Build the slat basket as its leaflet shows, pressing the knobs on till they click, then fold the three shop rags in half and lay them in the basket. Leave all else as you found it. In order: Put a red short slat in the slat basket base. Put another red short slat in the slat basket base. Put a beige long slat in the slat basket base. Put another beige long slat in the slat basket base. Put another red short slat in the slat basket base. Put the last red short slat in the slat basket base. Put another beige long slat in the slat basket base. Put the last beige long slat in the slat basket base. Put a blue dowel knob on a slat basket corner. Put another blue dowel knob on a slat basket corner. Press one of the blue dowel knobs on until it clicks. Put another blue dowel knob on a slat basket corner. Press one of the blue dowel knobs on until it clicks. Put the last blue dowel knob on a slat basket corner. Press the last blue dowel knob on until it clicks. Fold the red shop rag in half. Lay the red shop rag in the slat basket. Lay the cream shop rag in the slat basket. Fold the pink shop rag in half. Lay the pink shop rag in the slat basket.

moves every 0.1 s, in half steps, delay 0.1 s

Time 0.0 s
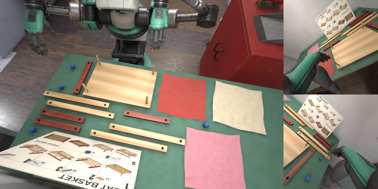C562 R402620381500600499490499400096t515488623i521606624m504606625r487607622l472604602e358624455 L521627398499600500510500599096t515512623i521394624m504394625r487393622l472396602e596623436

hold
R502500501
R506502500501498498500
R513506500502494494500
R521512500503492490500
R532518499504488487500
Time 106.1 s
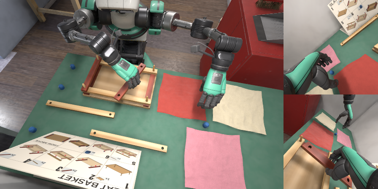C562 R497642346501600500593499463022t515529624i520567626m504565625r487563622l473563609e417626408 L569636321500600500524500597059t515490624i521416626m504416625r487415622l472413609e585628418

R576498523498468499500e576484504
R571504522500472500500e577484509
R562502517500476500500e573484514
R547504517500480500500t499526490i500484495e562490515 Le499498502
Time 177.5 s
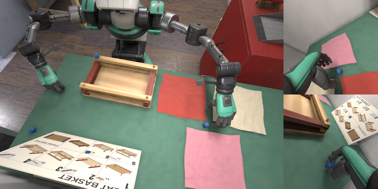C562 R397671354500600499556499417015t515530624i524558625m506563625r490541563l479540556e356642451 L584653305500600499484501599060t515491624i521416626m504416625r487415622l472413609e577631410

Rr500500497l500500498
hold
R499498502r500501497l500501498
R499494502
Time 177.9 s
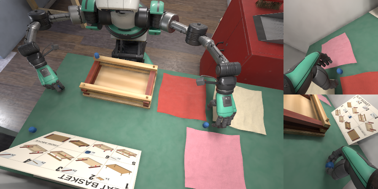C562 R397671354500600499556499417015t515531624i523558625m505563625r490540559l479540554e356642451 L584653305500600499484501599060t515491624i521416626m504416625r487415622l472413609e577631410

R502486501
R502478501r499501498l500501498
R504470501
R508460502
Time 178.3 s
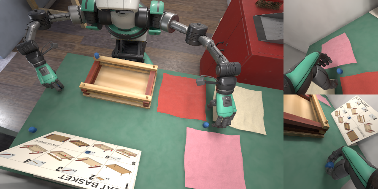C562 R397668355501600499556499417015t515531624i523558625m505563625r490542557l478541551e356641451 L584653305500600499484501599060t515491624i521416626m504416625r487415622l472413609e577631410

R514450502
R522444505
R528440504
R534438506
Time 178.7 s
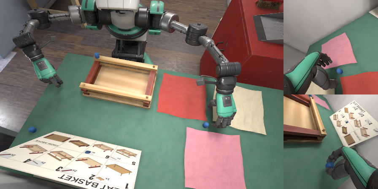C562 R401658355501600499556499417015t515531624i523558625m505563625r490542556l478542551e357639449 L584653305500600499484501599060t515491624i521416626m504416625r487415622l472413609e577631410

R539438508e511470485
R541438508
R547444510
R553454510500502500500
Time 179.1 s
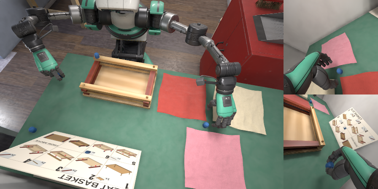C562 R409645357501600499556499417015t515531624i523558625m505563625r490542556l478542551e360633445 L584653305500600499484501599060t515491624i521416626m504416625r487415622l472413609e577631410

R562466511
R572476512
R579488514
R584496513500502500500e519482481
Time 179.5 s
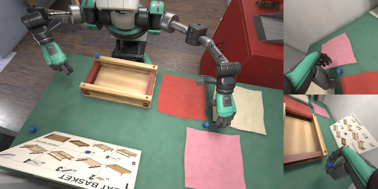C562 R422639360500600499556499417015t515531624i523558625m505563625r490542556l478542551e363629441 L584653305500600499484501599060t515491624i521416626m504416625r487415622l472413609e577631410

R588500514e524476478
R589502517501502498500
R588502514501502498500
R588500514500502500500
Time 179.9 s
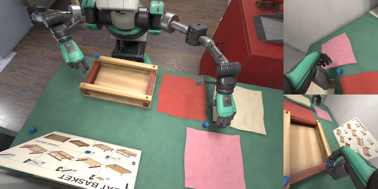C562 R441639363501600500555499416015t515531624i523558625m505563625r490542556l478542551e368625436 L584653305500600499484501599060t515491624i521416626m504416625r487415622l472413609e577631410

R588500514500502500500
R589500517500502500500e540472472
R588500514500502500500
R588500514
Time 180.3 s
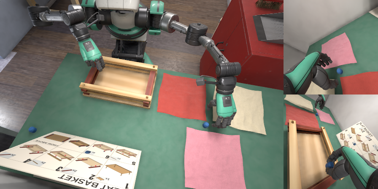C562 R459639366501600500554500416015t515531624i523558625m505563625r490542556l478542551e376621429 L584653305500600499484501599060t515491624i521416626m504416625r487415622l472413609e577631410

R588502514501502498500
R588500514499504498500
R588500514e558476476
R588500514e565472478
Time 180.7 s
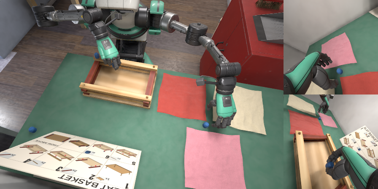C562 R478640369501600500552500415015t515531624i523558625m505563625r490542556l478542551e387616423 L584653305500600500484500599060t515491624i521416626m504416625r487415622l472413609e577631410

R588500514500502500500
R588500514
R588500514500502500500t502527490r500501500
R587500516e575482487
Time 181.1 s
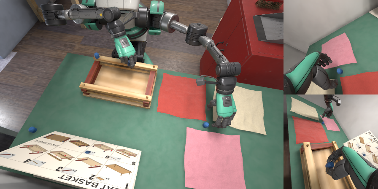C562 R496640372501600501551500414015t515531624i523558625m505563625r490542556l478542551e401611418 L584653305500600499484501599060t515491624i521416626m504416625r487415622l472413609e577631410

R587500516498502499500e575480494
R585502516
R578506513
R564508509500502500500
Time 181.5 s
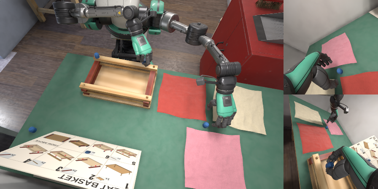C562 R514641376501600501550500414015t514531624i523558625m505563625r490543556l478542551e417608416 L584653305500600499484501599060t515491624i521416626m504416625r487415622l472413609e577631410

R550510507
R536514505
R524516503499500498500
R515516500
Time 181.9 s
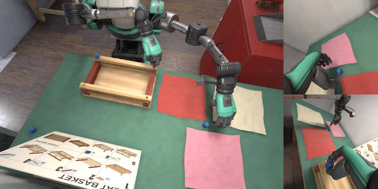C562 R524643377501600501549501413015t514531624i523558625m505563625r490543556l478542551e428609416 L584653305500600499484501599060t515491624i521416626m504416625r487415622l472413609e577631410

R506514500
R504510501
R502504501e503494503
hold
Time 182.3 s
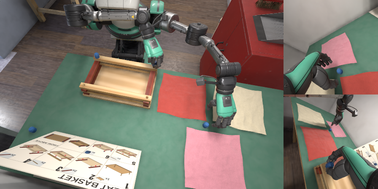C562 R526646377502600501549500413015t514531624i523558625m505563625r490543556l478542551e429610415 L584653305500600499484501599060t515491624i521416626m504416625r487415622l472413609e577631410

hold
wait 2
R499500502
R499502502
R500506500
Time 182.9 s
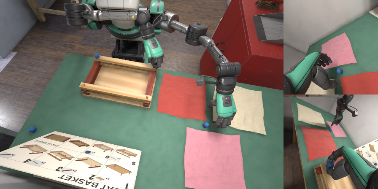C562 R526646377501600501549500413015t514531624i523558625m505563625r490543556l478542551e429609416 L584653305500600499484501599060t515491624i521416626m504416625r487415622l472413609e577631410

R500508500
R500508500
R498508501
R498506501
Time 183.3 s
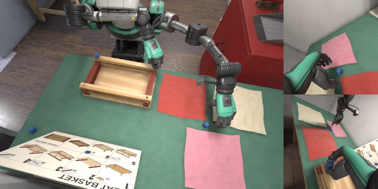C562 R526648377502600501549500413015t514531624i523558625m505563625r490543556l478542551e429610415 L584653305500600499484501599060t515491624i521416626m504416625r487415622l472413609e577631410

R500504500
R500502500
hold
hold
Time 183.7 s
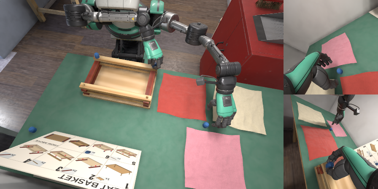C562 R525649377502600501549500413015t514530624i523558625m505563625r490543556l478542551e429610415 L584653305500600499484501599060t515491624i521416626m504416625r487415622l472413609e577631410

hold
R500502500t504531486i497484493m500485493
R500504500t505536484i497481492m500483492
R500504500t505536483m500482492
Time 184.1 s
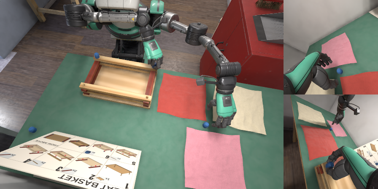C562 R525649377501600501549500413015t514531624i523558625m505563625r490543556l478542551e429610415 L584653305500600499484501599060t515491624i521416626m504416625r487415622l472413609e577631410

Rm500482491
Rt505536483i495484493
Rt502533484i497495498m499478489
hold
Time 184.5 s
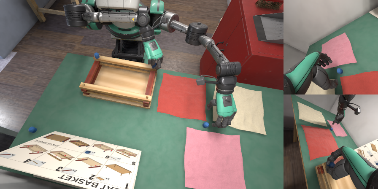C562 R526650378502600501550500413008t516533623i524548622m507565626r490543556l478542551e429610415 L584653305500600499484501599060t515491624i521416626m504416625r487415622l472413609e577631410

R497502495
R495506494t499528487i497488495m498476488
R495506496
hold
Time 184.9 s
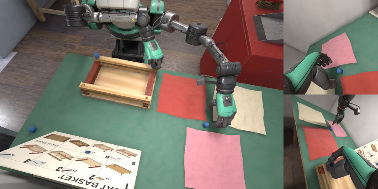C562 R526650377502600501550499413002t519538622i522547623m507563625r490543556l478542551e429610415 L584653305500600499484501599060t515491624i521416626m504416625r487415622l472413609e577631410

Rt499530486i497489494m498476488
hold
hold
R496506499
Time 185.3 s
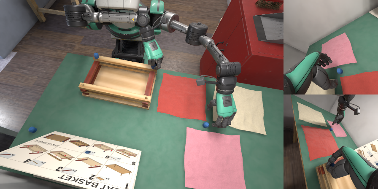C562 R526650377502600500550499413002t518538623i521547623m505562625r490543556l478542551e429610415 L584653305500600499484501599060t515491624i521416626m504416625r487415622l472413609e577631410

Rt499530485i499488494m499476488
hold
hold
Rt503531483i498485492m497482491
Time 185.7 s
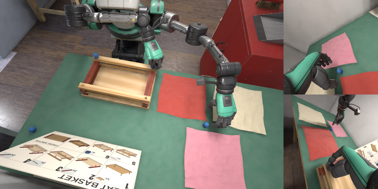C562 R527650377502600500550499413000t517540622i521549624m508558624r490543556l478542551e429610415 L584653305500600499484501599060t515491624i521416626m504416625r487415622l472413609e577631410

R490506499
R490508499
R490510499t502529484i496483492m496485493
hold
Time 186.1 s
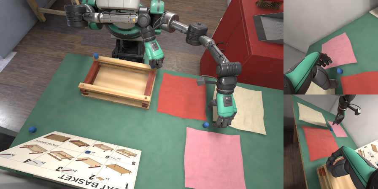C562 R527650377502600500550499413000t518543621i523550624m509555623r490543556l478542551e429611415 L584653305500600499484501599060t515491624i521416626m504416625r487415622l472413609e577631410

hold
R487506502501502502500t505520488i495482491
Rt506516490
R494504506t505514492i496486493
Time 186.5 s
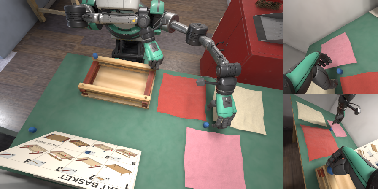C562 R526650376501600500549499413000t514557615i523545623m502552622r490543556l478542551e429611415 L584653305500600500484500599060t515491624i521416626m504416625r487415622l472413609e577631410

Ri496489494
Ri496490495
Ri496489494
hold
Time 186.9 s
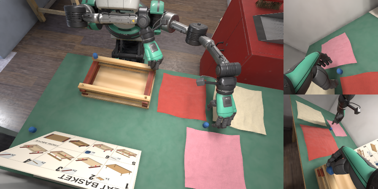C562 R526650376501600500549499413000t513560614i522544622m502551622r490543556l478542551e429611415 L584653305500600500484500599060t515491624i521416626m504416625r487415622l472413609e577631410

Ri496489494
R497506510
R497510510t505506497i497492496m503490495r500501498l500501499
Rt503499501i499495497m504493497l500501498
Rt502492506i500499499m504496500r500501498
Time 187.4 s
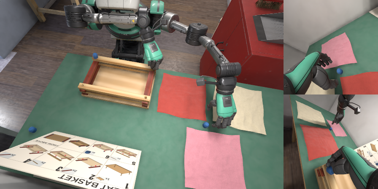C562 R526651376501600500549499413000t513560614i522543622m502552622r490543556l478542551e429611415 L584653305500600500484500599060t515491624i521416626m504416625r487415622l472413609e577631410

Rt502495503i499497498m503495498r500501499
Rt502507496i496492496m500487494r500500501l500500501
Rt502510493i495488494m500485492
Rt503504497i496490496m501488494
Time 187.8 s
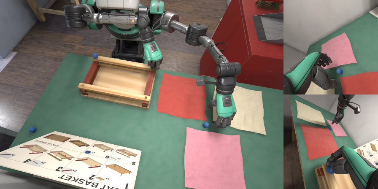C562 R525651376501600500549499413000t515561615i523545623m504554623r490544554l478543549e428611414 L584653305500600500484500599060t515491624i521416626m504416625r487415622l472413609e577631410

R500504508t504499501i498492497m503491496
R500500508t503495503i499494498m502492497l501499501
R501494509t501493504i499494497m500493497
R501490509t501492505i498494498m500493498
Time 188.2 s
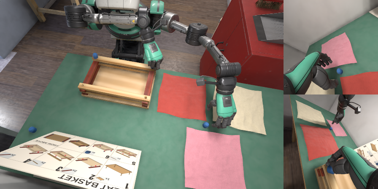C562 R526651376501600500549499413000t516561615i523546624m505554624r490543555l478542550e429611414 L584653305500600500484500599060t515491624i521416626m504416625r487415622l472413609e577631410

R501488509t501491505i498495499m501494498
R501486509t501491505i498496499
R502484507
R502482507t501491505
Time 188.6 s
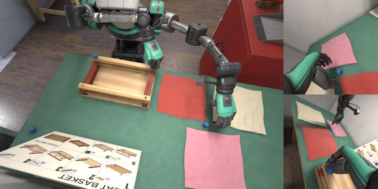C562 R526649376501600500549500413000t515559616i524547625m505553625r490543555l478542551e429610415 L584653305500600499484500599060t515491624i521416626m504416625r487415622l472413609e577631410

R501486504t500488506i498496499m501497499
Rt500488506i499499499m501498499r500499501l501500501
R500498500t499484507i499500499m501500500r500499502l501499502
Rt499485507i499500498r500499503l501499502
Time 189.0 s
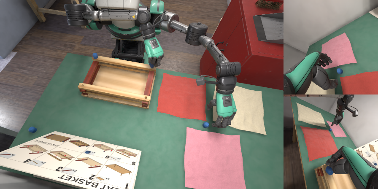C562 R526646377501600501549500413000t516558617i525549625m506552625r490543556l478542551e430610415 L584653305500600499484501599060t515491624i521416626m504416625r487415622l472413609e577631410

Rt499485508i500500498m500500501r500499503l500499502
Rt498485508i500500497l500500502
Ri501502499l500500502
R499496502t497484506i501502501r500500501
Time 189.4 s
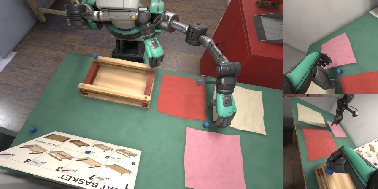C562 R526646377501600501549500413000t516558619i524547623m505552626r490542559l478540554e430610415 L584653305500600499484501599060t515491624i521416626m504416625r487415622l472413609e577631410

R499492502i502502501
R500484500t496484505i502502501
R500482500i502502501
R500480500t495485505m499500500
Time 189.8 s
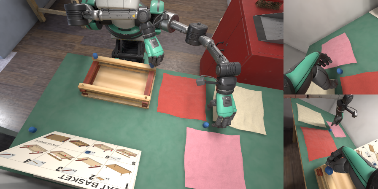C562 R526645377501600501549500413000t516558619i525547623m505552626r490542560l478541555e430609416 L584653305500600499484501599060t515491624i521416626m504416625r487415622l472413609e577631410

R499480502
R499482502t495486504i501502501
R500488500
Ri501502501
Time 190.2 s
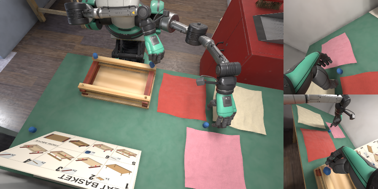C562 R526641377501600501549500413000t516554620i526548623m504550625r490542560l478541555e431608416 L584653305500600499484501599060t515491624i521416626m504416625r487415622l472413609e577631410

R500498500
hold
Rm500503501
Rt495488504i501502501m499503501
Rt495481505i503508503m500510503r500499502l501499501
Rt495468505i503522503m500522503r500500502l501498503
